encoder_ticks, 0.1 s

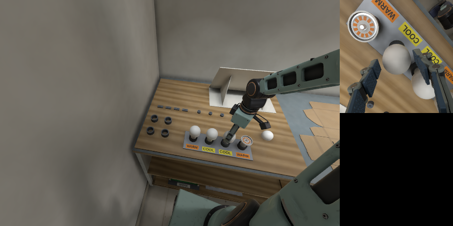R joints 36 26 41 123 -26 40 -45, 422 0 120, 0 0 -100, -93 37 0, 66. Torso joints 381. Base. Camera -7 161 693, 61 22 -77, 34 -94 0
2455,2340,2518,3452,1751,2500,1534,66,381,0,0,2048

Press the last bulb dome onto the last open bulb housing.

2503,2311,2540,3450,1783,2525,1481,72,381,0,0,2048
